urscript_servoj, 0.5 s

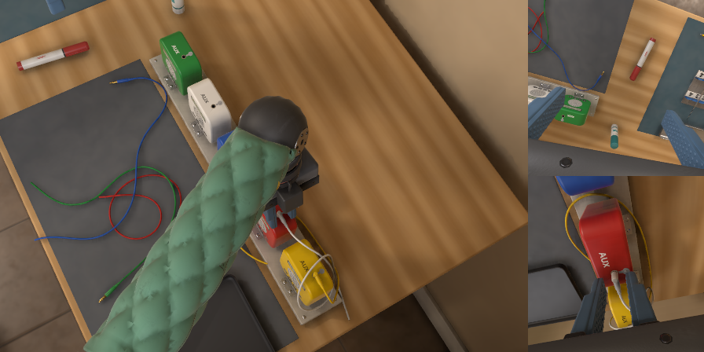R joints 90 39 -93 65 78 -95 121, 989 -414 118, -2 -25 -97, 100 -8 0, 24. L joints 95 25 -79 86 -87 103 -119, 853 29 299, 0 0 -100, 0 100 0, 110. Torso joints 658. Camera 764 -611 1004, 25 28 -93, 83 -56 6
servoj([1.5696, 0.6720, -1.6168, 1.1379, 1.3628, -1.6507, 2.1113]) # right
rq_move(200) # right
servoj([1.6550, 0.4417, -1.3867, 1.5009, -1.5187, 1.7911, -2.0701]) # left
rq_move(0) # left
set_torso([0.658])

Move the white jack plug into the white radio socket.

servoj([1.5691, 0.6721, -1.6162, 1.1372, 1.3633, -1.6507, 2.1104]) # right
rq_move(255) # right
